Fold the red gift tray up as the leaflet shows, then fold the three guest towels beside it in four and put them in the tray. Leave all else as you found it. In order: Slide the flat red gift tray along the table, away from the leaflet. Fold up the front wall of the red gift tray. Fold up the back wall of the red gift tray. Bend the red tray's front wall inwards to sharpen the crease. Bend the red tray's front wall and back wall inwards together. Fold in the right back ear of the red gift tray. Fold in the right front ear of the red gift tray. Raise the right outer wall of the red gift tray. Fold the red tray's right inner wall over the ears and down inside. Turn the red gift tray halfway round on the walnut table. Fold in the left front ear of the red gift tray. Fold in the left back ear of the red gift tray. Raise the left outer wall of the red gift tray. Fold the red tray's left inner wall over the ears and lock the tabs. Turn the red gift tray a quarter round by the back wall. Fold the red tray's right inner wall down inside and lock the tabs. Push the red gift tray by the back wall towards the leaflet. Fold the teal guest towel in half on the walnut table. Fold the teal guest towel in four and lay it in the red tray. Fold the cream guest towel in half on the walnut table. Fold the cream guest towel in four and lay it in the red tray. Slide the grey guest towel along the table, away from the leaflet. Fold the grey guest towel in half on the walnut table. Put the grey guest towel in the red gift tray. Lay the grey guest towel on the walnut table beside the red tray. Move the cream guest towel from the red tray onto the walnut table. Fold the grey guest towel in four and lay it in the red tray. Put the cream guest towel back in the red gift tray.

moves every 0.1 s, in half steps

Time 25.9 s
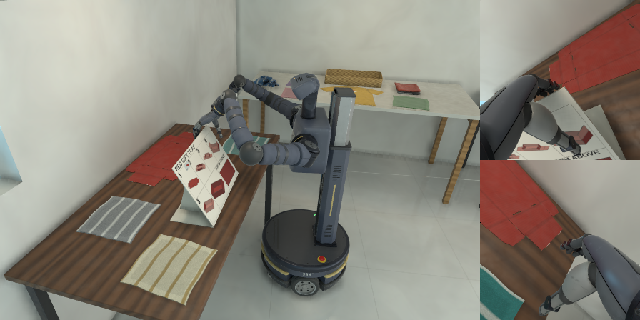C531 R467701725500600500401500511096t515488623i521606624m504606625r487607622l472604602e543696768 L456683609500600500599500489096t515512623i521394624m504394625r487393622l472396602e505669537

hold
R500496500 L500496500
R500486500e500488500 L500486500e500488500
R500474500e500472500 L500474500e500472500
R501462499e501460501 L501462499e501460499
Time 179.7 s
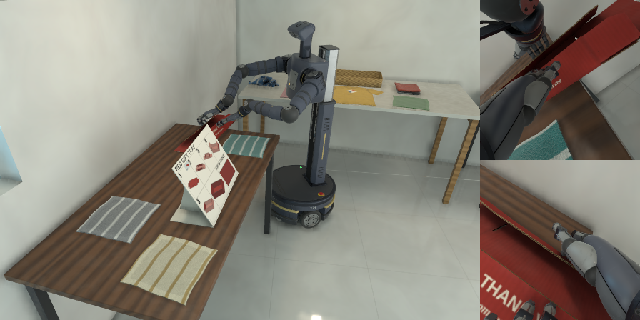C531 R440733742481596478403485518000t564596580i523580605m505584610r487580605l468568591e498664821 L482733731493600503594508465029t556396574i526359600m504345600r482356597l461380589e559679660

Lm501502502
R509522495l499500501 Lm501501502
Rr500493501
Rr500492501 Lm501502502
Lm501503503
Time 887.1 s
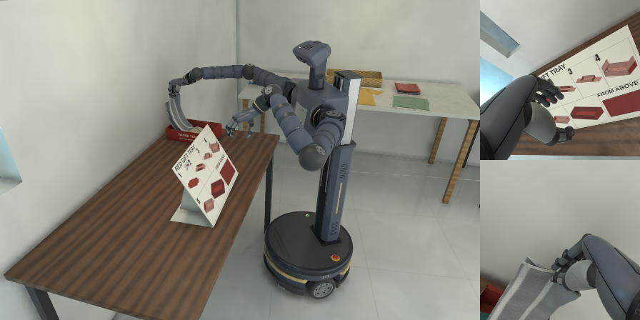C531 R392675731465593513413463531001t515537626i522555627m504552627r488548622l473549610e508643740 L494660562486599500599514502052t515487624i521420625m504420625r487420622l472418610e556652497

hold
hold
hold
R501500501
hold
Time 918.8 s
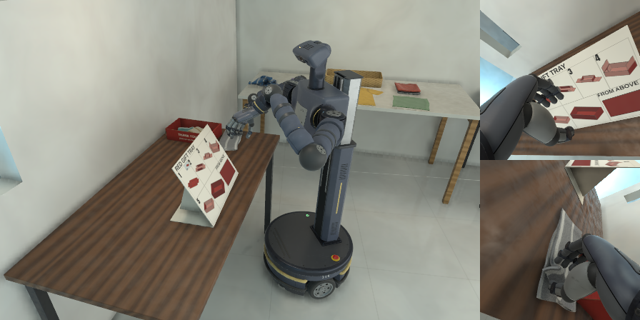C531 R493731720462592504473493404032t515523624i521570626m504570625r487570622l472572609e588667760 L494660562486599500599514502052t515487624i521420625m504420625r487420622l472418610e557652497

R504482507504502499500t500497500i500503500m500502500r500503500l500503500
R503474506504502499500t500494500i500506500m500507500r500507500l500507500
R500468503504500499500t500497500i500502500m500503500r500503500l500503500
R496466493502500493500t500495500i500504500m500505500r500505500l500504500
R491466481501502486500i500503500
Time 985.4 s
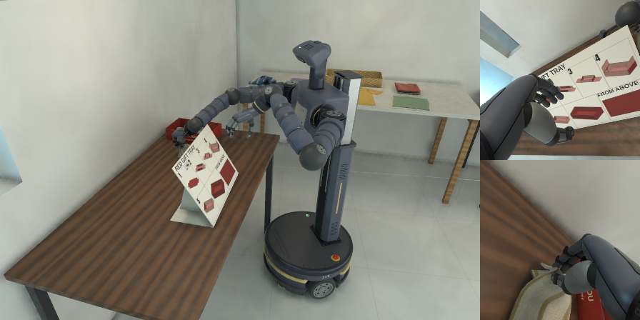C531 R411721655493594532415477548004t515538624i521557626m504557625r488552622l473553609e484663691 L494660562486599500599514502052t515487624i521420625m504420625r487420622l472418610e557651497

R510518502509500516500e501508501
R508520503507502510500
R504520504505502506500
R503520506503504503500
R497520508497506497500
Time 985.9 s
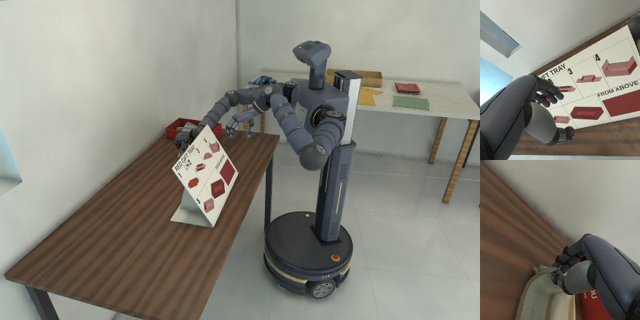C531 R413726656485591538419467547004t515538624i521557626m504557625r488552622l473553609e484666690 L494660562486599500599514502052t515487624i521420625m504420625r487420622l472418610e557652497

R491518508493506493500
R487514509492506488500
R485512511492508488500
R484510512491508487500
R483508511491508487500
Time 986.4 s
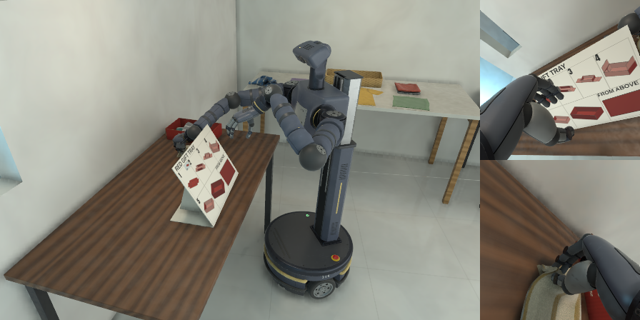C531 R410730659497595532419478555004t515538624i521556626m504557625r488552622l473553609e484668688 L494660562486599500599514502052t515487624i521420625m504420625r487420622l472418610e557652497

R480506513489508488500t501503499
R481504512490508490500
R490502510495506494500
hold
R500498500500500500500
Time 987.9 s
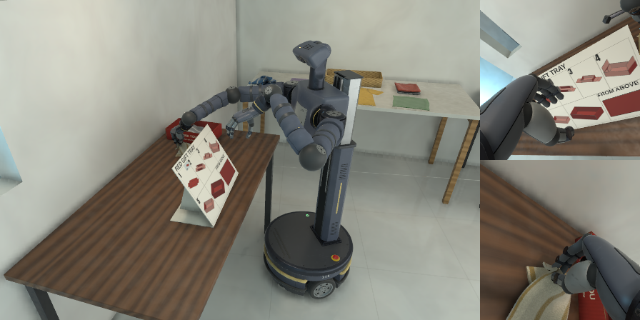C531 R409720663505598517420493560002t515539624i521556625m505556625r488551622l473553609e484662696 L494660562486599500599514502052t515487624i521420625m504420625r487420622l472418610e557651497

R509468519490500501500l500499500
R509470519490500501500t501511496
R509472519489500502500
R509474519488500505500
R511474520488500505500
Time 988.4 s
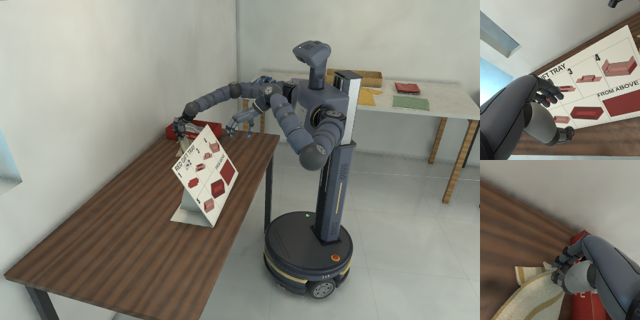C531 R411713667503600508420497560002t515539624i522555626m505556625r488551622l473552609e487659707 L494660562486599500599514502052t515487624i521420625m504420625r487420622l472418610e557652497

R511476520487500504500
R511478520487500504500
R511482520488500505500
R507490513493500504500
hold
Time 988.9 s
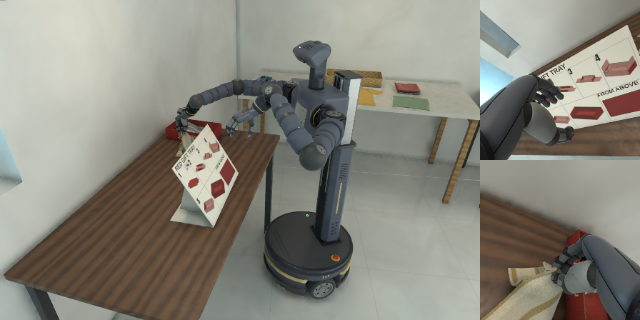C531 R413707672498600497420500561002t515539624i522555626m505556625r488551622l473552609e491658717 L494660562486599500599514502052t515487624i521420625m504420625r487420622l472418610e557652497

hold
hold
hold
R503506494504496499500
R505514487509492497500
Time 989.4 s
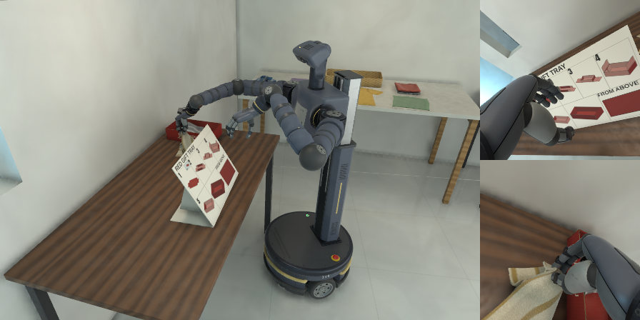C531 R413708672498600498420499560002t515539624i522555626m505556625r488551622l473552609e491659717 L494660562486599500599514502052t515487624i521420625m504420625r487420622l472418610e557651497

R503518483509490497500
R502518485509490497500
R501518483510490499500
R501516483510492499500
R498516483510492499500
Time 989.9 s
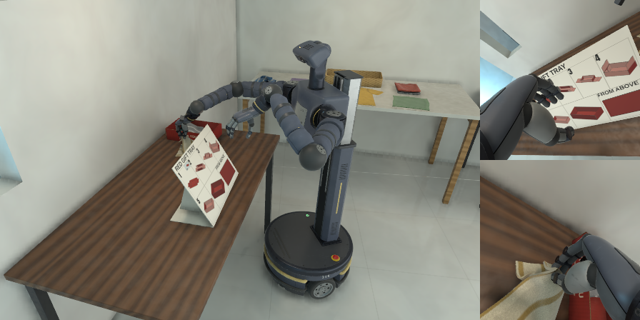C531 R414713668500600507415496552002t515539624i522556626m505556625r488551622l473552609e489660713 L494660562486599500599514502052t515487624i521420625m504420625r487420622l472418610e557651497

R496516481510490496500
R496516481510490496500
R496514481509490497500e492494480
R496514481510490499500e491500476
R496512481510490499500e494504479
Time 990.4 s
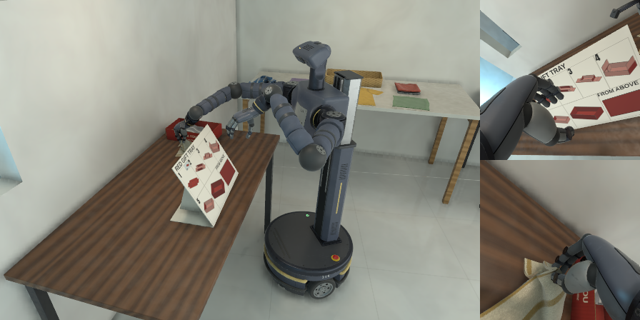C531 R413717663501599516410494544002t515539624i522556626m505556625r488551622l473552609e487661706 L494660562486599500599514502052t515487624i521420625m504420625r487420622l472418610e557652497

R498508489e496500487
hold
hold
R500500500
R497500500
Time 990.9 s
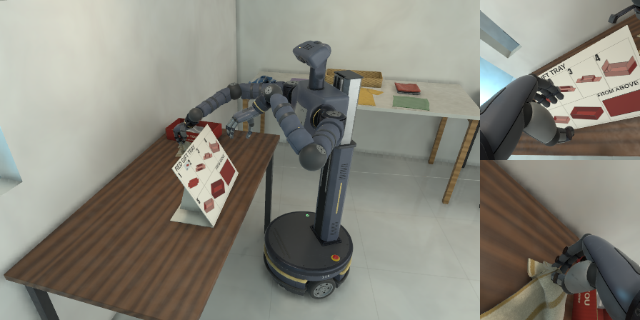C531 R413718662501598519409493541002t515539624i522556626m505556625r488551622l473552609e486661705 L494660562486599500599514502052t515487624i521420625m504420625r487420622l472418610e557652497

R483504499506496497500
R467506500510492496500
R465510500512492495500
R470514500512492495500
R479518498513492493500
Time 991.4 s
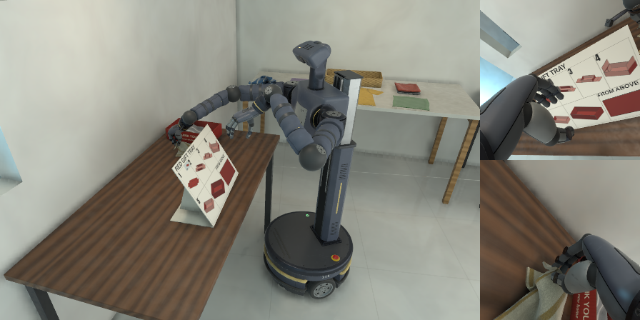C531 R405721662504596528406494535001t516539624i522556626m505556625r488551622l473552609e484662697 L494660562486599500599514502052t515487624i521420625m504420625r487420622l472418610e557652497

R485522495513492493500
R489526494512492495500
R492526494512492495500
R495522494512494495500
R500520494510496496500
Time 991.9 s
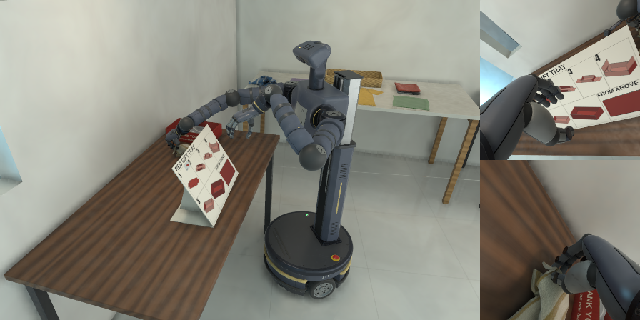C531 R403727661507592538404496528001t516539624i522556626m505556625r488551622l473552609e483665688 L494660562486599500599514502052t515487624i521420625m504420625r487420622l472418610e557652497

R509518495509496495500
R514514495507498493500
R516512496504498493500
R516510496504498493500
R514510498503500494500
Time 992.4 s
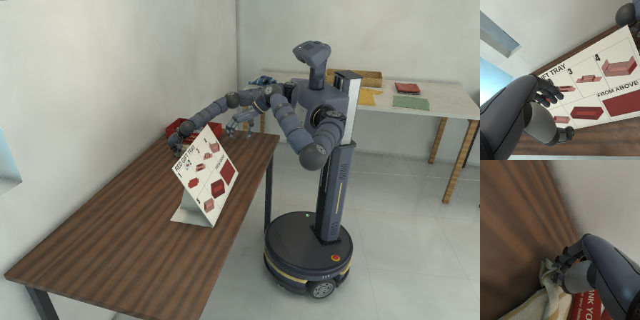C531 R407730660512589544403500526001t516539624i522556626m505556625r488551622l473552609e483667685 L494660562486599500599514502052t515487624i521420625m504420625r487420622l472418610e557652497

R509508497502502496500
R506508497
R504508499500502497500
R506508500502502496500
R503506500
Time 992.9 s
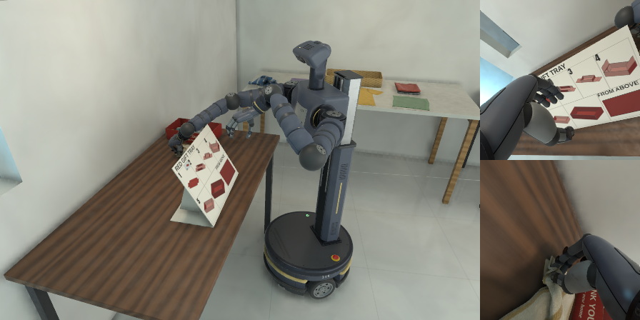C531 R408732659515588544404502528001t516539624i522556626m505556625r488551622l473552609e484668684 L494660562486599500599514502052t515487624i521420625m504420625r487420622l472418610e557652497

hold
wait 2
R500502500
R500504497
R499504499500500497500t500507498i499495498m500499500r499502500l500502500
R496502501499502496500t500499499i499501499m499502500r499506500l500505500
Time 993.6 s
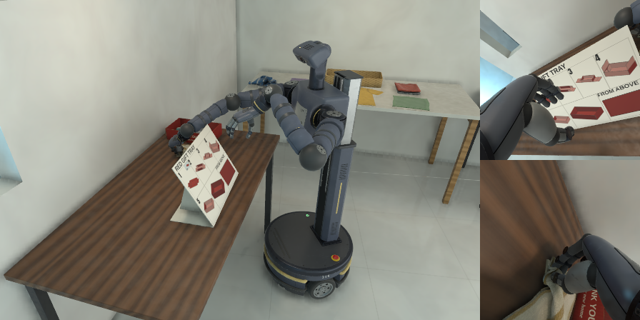C531 R408733659516588544404504528002t515539624i521556626m505556625r487552622l473553609e484669683 L494660562486599500599514502052t515487624i521420625m504420625r487420622l472418610e557652497

R494500503496500496500t500493501i500506500m499506501r500511500l500509500
R493500504494498497500t500494501i500504500m500504501r500508500l500506500
R491500505494496497500t500489501i500509500m500507500r500509500l501508500
R490498507495496494500t500493500i500507500m500503500r500504500l500506500
R490498507493494493500t500489500i500512500m500507500r500507500l500508500
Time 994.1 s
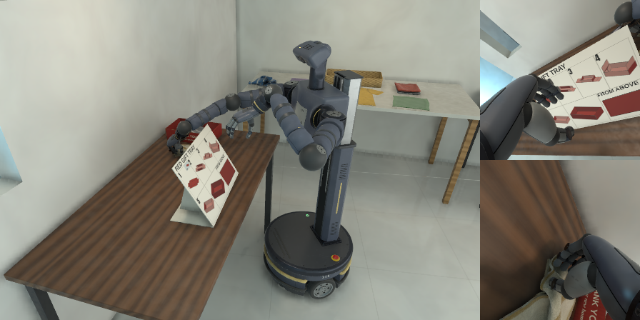C531 R406733660519589541404509525020t515528624i521564625m504564625r487564622l473565609e484668682 L494660562486599500599514502052t515487624i521420625m504420625r487420622l472418610e557652497

R488498508489490494500t500495500i500508500m500503500r500503500
R488498511489488494500t500496500i500510500m500506500r500505500l500506500
R487498512489488497500
R483498514490486498500
R481500515492484497500
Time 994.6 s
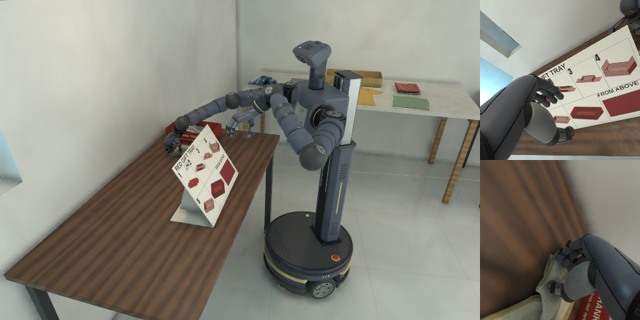C531 R402732663519592534402515513033t515524624i521574625m504570625r487570622l473572609e484668686 L494660562486599500599514502052t515487624i521420625m504420625r487420622l472418610e557652497

R480500513492482497500i500501501
R480500513494482500500t500504500i500502501m500499500r500497500l500498500
R480500513494484503500t500509498i500498500m500497499
R480500513496484504500t500513497i500495499m500496499l500498500
R480502513496484504500t500508498i500496499l500498500
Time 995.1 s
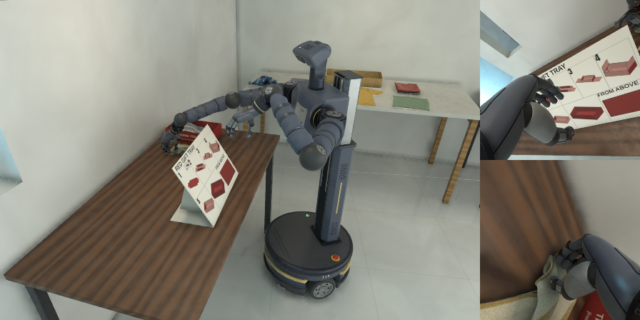C531 R396732666513594532401515496020t516534622i521571625m504567625r487567622l473570609e484668689 L494660562486599500599514502052t515487624i521420625m504420625r487420622l472418610e557652497

R480502513496484504500t500502500i500499500r500499500
R480502513493484504500t500498501r500498500l500498500
R481502512493486504500t500497502i500502501l500498500
R484500512497488506500t500497501
R485500511498488504500r500499500l500498500
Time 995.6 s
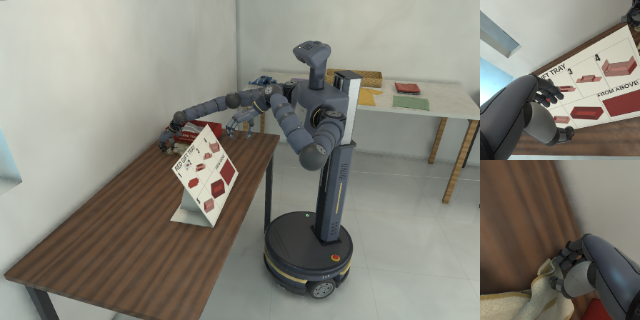C531 R391733669505596529402511483023t516531624i521572625m504566624r487565622l473567610e484670692 L494660562486599500599514502052t515487624i521420625m504420625r487420622l472418610e557652497

R488500508500492503500m500499501r500498500
R490500504501494501500t500499500
hold
hold
hold
hold
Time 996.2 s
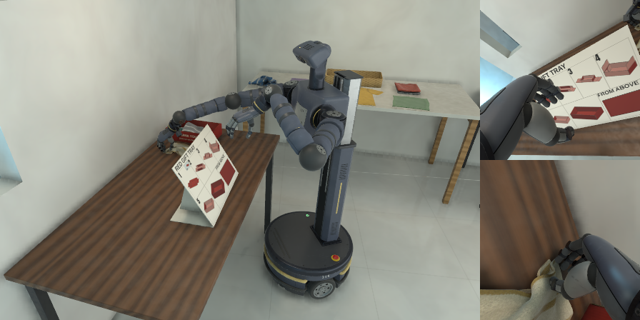C531 R389733670503595530403510479023t516530624i521572625m504565625r487563622l473566610e484670691 L494660562486599500599514502052t515487624i521420625m504420625r487420622l472418610e557652497

R500486500e498486504
R500472500t500499500
R501466501
R501468501499502501500t499494501i500498500m500505500r500507500l500506500
R499470501496504507500
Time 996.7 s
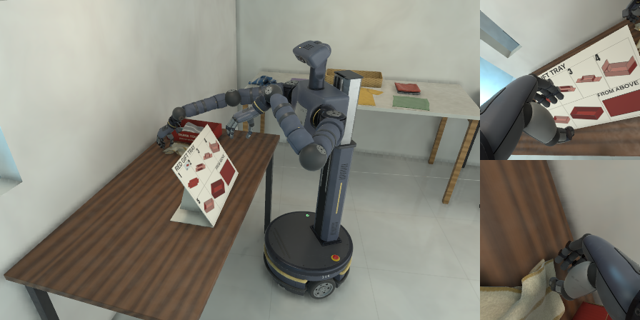C531 R389727670503596529403509479025t515528624i521571625m504566625r487565622l473567610e484666693 L494660562486599500599514502052t515487624i521420625m504420625r487420622l472418610e557652497

R499474499494508514500
R499476499491512519500t500498500m500501500
R496476496491514522500
R492478494491514522500l500501500
R489480491489514524500
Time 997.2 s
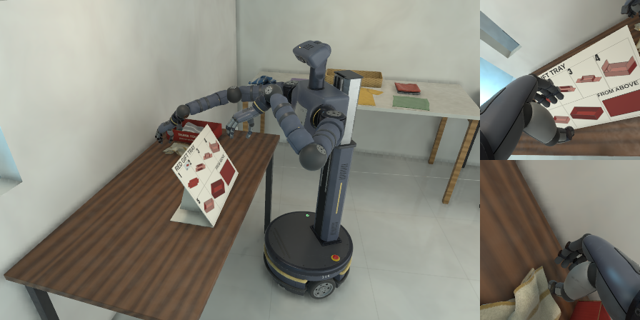C531 R388720669489597522401491490031t515524625i521570625m504570625r487570622l472572610e486665702 L494660562486599500599514502052t515487624i521420625m504420625r487420622l472418610e557652497

R486482491489514524500
R486484491491512522500
R490490493494508514500
hold
hold
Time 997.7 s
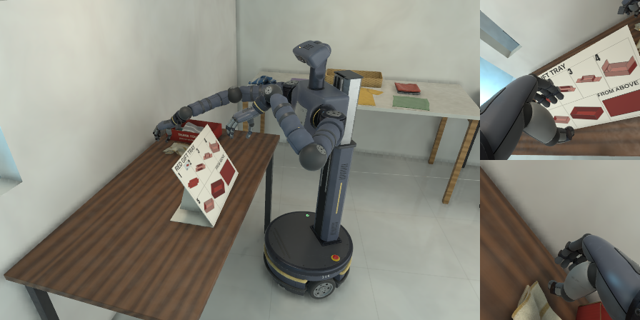C531 R385717667476596517403476500031t515524625i521570625m504570625r487570622l472573610e486665704 L494660562486599500599514502052t515487624i521420625m504420625r487420622l472418610e557651497

hold
hold
R514500503500512497500t500497500i500503500m500503500r500503500l500503500e500492500
R528500507499524493500t500496500i500504500r500504500l500504500e494490497
R532500505499530490500t500495500i500505500m500505500r500505500l500505500
R530502505499530490500m500503500l500503500
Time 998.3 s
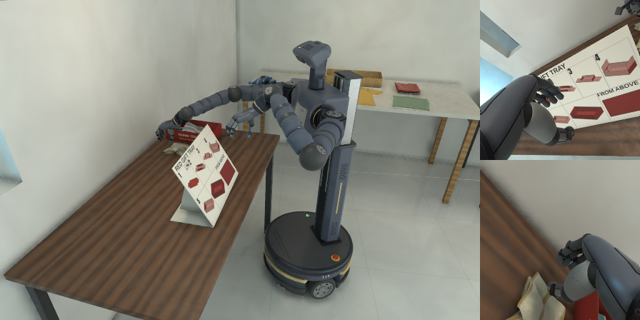C531 R389717668483597520403480514038t515520625i521574625m504573626r487574622l472576610e486664704 L494660562486599500599514502052t515487624i521420625m504420625r487420622l472418610e557652497

R527502502497530491500t500495500i500505500m500505500r500505500l500505500
R525504504497530491500t501497500i500503500m500503500r500503500l500503500
R525506504499528490500t501494500i500505500m500505500r500505500l500505500
R523508504499528490500t500497500i500503500m500503500r500503500l500502500
R520508504497528491500t500494500i500506500m500506500r500506500l500505500
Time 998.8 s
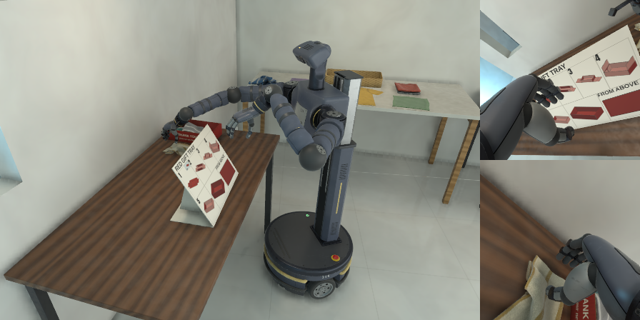C531 R397718669496598520409488540051t515514625i521580625m504580626r487580622l472583610e485664699 L494660562486599500599514502052t515487624i521420625m504420625r487420622l472418610e557652497

R517508503499530493500t500497500i500503500m500503500r500503500l500503500
R515508502500530492500t500494500i500506500m500506500r500506500l501503500
R511508500499528490500t500497500i500503500m500503500r500503500l500503500
R508510500497526491500t500494500i500506500m500506500r500506500l501503500
R508512500499522493500t500496500i500503500m500503500r500503500l500504499
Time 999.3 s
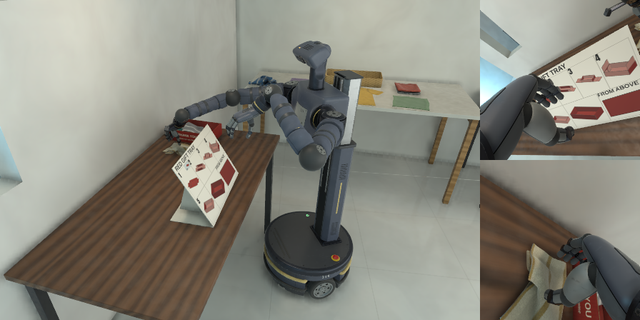C531 R401721670509598518422496563064t515508625i521587625m504587626r487587622l472589609e484666690 L494660562486599500599514502052t515487624i521420625m504420625r487420622l472418610e557652497

R506518500500512497500t500496500i500503500m500504500r500503500l500503499
R504526499t500497500i500502500r500502500l499504499
R504534499500498500500i500502500
R504536499t500498500i500502500m500502500r500502500l500502499e504512499
R503532500500498500500e501506499
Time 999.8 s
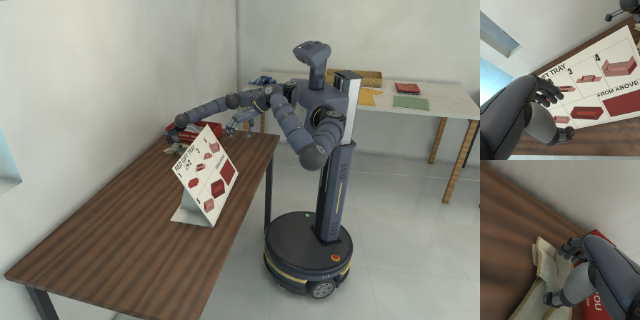C531 R402728669512598517425497566072t515503625i521591625m504591626r487591622l472591608e484669687 L494660562486599500599514502052t515487624i521420625m504420625r487420622l472418610e557651497

R503526500m500501500e501508499
R503520500
R500514500
R500510500
R500508500
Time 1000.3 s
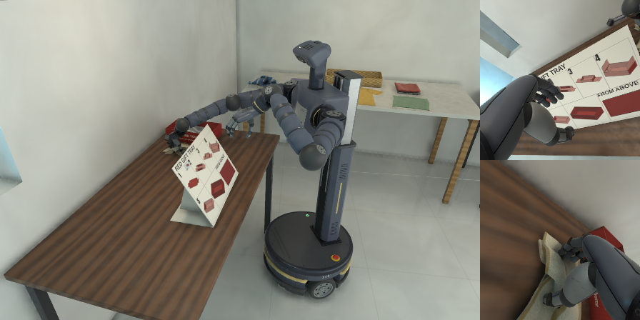C531 R403733669511598518425497566074t515502625i521591625m504592626r487592622l473590609e484671686 L494660562486599500599514502052t515487624i521420625m504420625r487420622l472418610e557651497

hold
hold
hold
R500502500500504500500t501499500i500502500m500501500r500502500l499504498
R499502501500506500500t501496500i500504500m500503500r500503500l499506498
R499502501500506500500i500505500
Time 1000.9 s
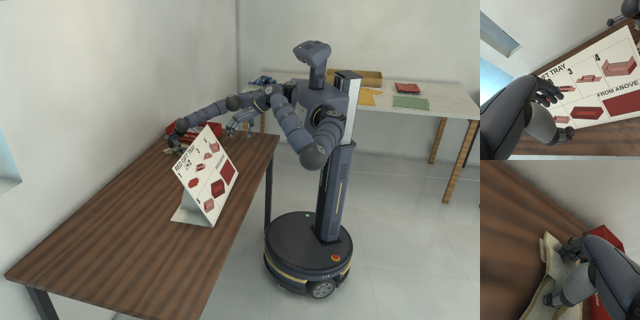C531 R402734670512598517426497567077t514501625i521593626m504593626r487593622l473591608e484671685 L494660562486599500599514502052t515487624i521420625m504420625r487420622l472418610e557651497

R499502501500506500500t501494500i500506500m500504500r500504499l499506498
R497502503500508500500
R497502503500508500500t502494499i501505499m500504499r500504500l500503498
R497502500500506500500m500502500
R497502500500506500500t502494499i501505499m500503500r501503500l500504498
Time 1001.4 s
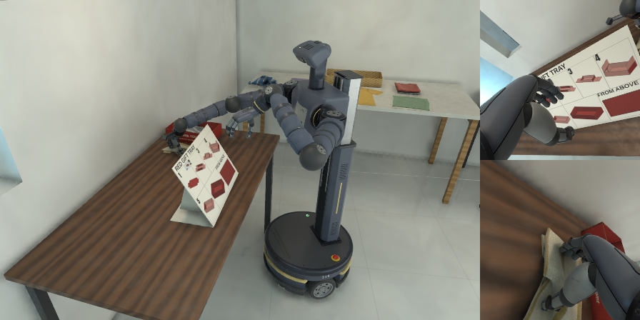C531 R402734670513598516430498572090t515494624i521600625m504598625r487599622l473596607e484671681 L494660562486599500599514502052t515487624i521420625m504420625r487420622l472418610e557651497

R497502503500506500500
R497502503500504500500t502495500i500504500m500504500r500503500l499506497
R497502503500504500500r500503500
R497500503500506500500t502497499i500503499m500504500r500504500l499505498
R497500500500506500500
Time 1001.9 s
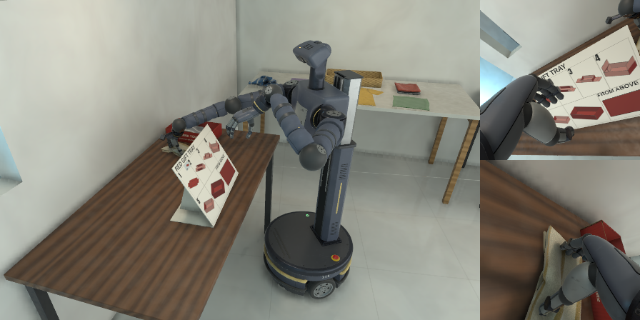C531 R401734670514598515434498575096t516488623i521605624m503603625r488603622l472600604e484671676 L494660562486599500599514502052t515487624i521420625m504420625r487420622l472418610e557651497

R497502503500504500500t501498499i500503499m501503500r500504500l500504498
R497502503500504500500i499502499
R497500503500504500500m500502500
Ri499499500
Rt500501500i500498500
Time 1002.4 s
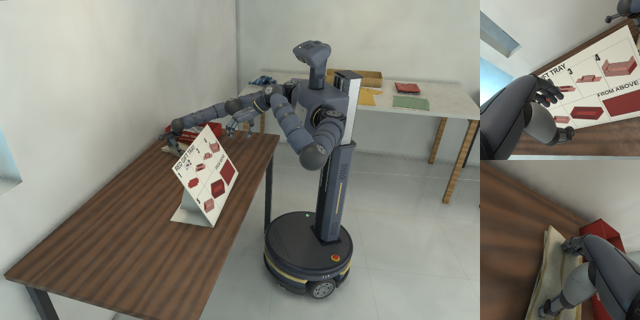C531 R401734671515598514436498577096t516486622i521607623m504606626r488607622l472604602e485671671 L494660562486599500599514502052t515487624i521420625m504420625r487420622l472418610e557651497

Rt500502500i500498501
Rt500503500
Rt500503501
Rt500504501i501499500
Rt500504501
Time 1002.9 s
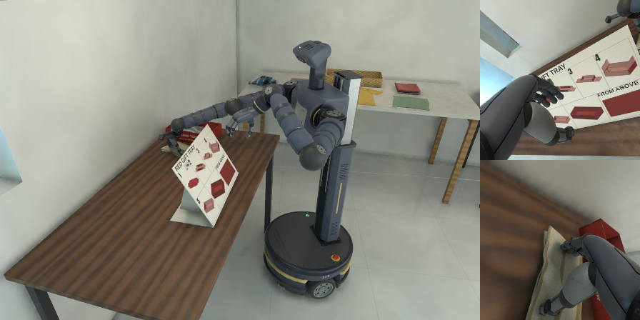C531 R400734671515598514436498577096t516489623i521606624m504606626r488607622l472604602e485671671 L494660562486599500599514502052t515487624i521420625m504420625r487420622l472418610e557651497

hold
Ri500499500
Rt500502500i500497501
Ri500495502
Ri500494502
Rt500501501i500494502
Ri500494501
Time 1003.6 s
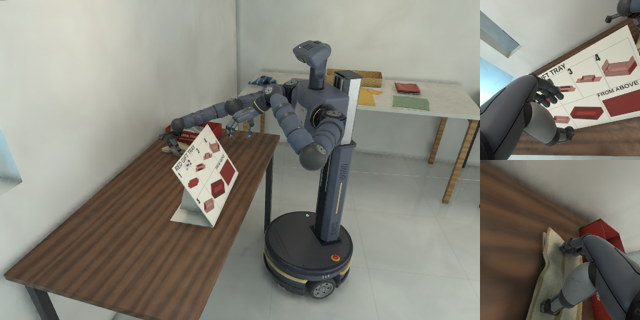C531 R400734671515598514436498577096t515492623i521600626m504606626r488607622l472604602e485671671 L494660562486599500599514502052t515487624i521420625m504420625r487420622l472418610e557651497

hold
Rt500501500i500496501
hold
Ri499497501
Ri499496501
hold
Ri500498500
Rt501500500
hold
Ri501499500
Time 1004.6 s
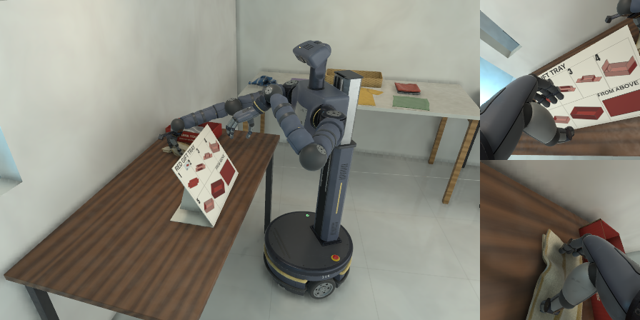C531 R401734671515598515436498577095t516492623i521596626m504606626r488607622l472604602e485671671 L494660562486599500599514502052t515487624i521420625m504420625r487420622l472418610e557651497

hold
hold
hold
Ri500498501
R500502500
Ri500497501
hold
Ri501498500
Ri501499500
hold
hold
hold
Ri500499500
hold
Rt500501500
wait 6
Ri501498501
hold
hold
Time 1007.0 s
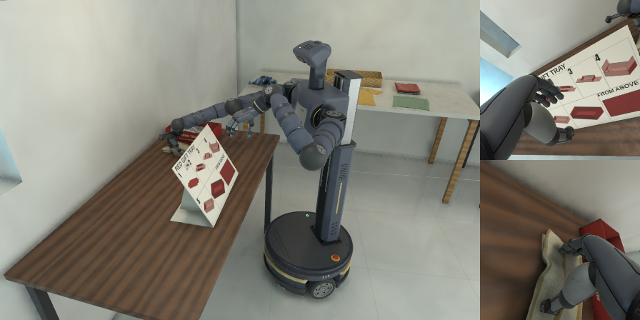C531 R401734671515598515437498577094t516492623i521596627m504606625r488607622l472604602e485671671 L494660562486599500599514502052t515487624i521420625m504420625r487420622l472418610e557651497

Ri500498500
Ri500499500
hold
R500500500t500503501i500497501m500498500r500497500l500499501
R500490500t500502501i500498501m500499500r500498500l500499500
R500480500t500502501m500498500r500498500l500499501
R499478501t500500501
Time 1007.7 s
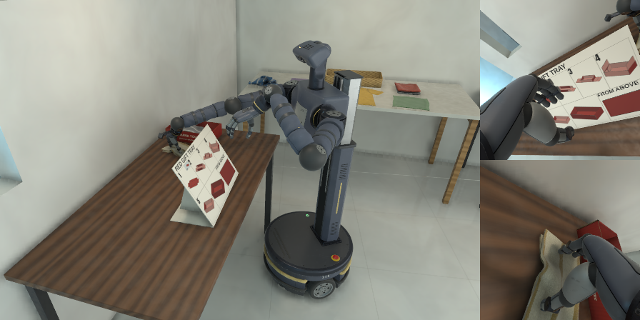C531 R400731671515598514436498577091t516494624i521594627m504605625r488605622l472603603e484670673 L494660562486599500599514502052t515487624i521420625m504420625r487420622l472418610e557651497

R500480500i500504499m500497500r500497500l500497502
R503486500498498504500t499499501i500506499m500497500l500498501
R506492500496496507500t499502500i500503498m500497500r500496500
R514496501494494508500t500506501i500502499m501500500r500497500l500498501
R520496498493492510500t500514502i500498500m500499500r500496500l500499501
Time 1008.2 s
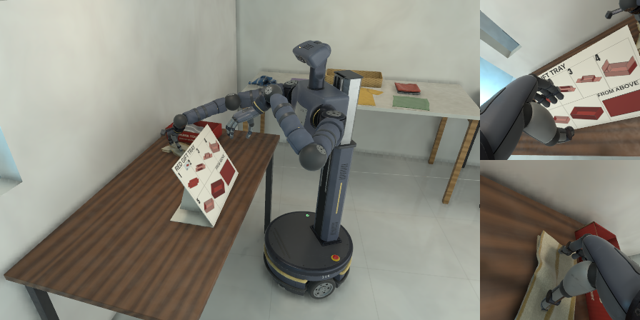C531 R402728670509599512434497575088t515496625i520595627m504602625r488600622l473598606e484669684 L494660562486599500599514502052t515487624i521420625m504420625r487420622l472418610e557651497

R526496498493490510500t500502500i501504498m500495500r500496500l500499501
R528496495491492508500i501500498m500495500r500495500l500497501
R528498495491492508500t500495498i500500498m500495500
R526500495493492510500t500501499i500496498m500495500r500496500l500497501e514498553
R521500497493492510500t500504500i500499499m500495500e512496546
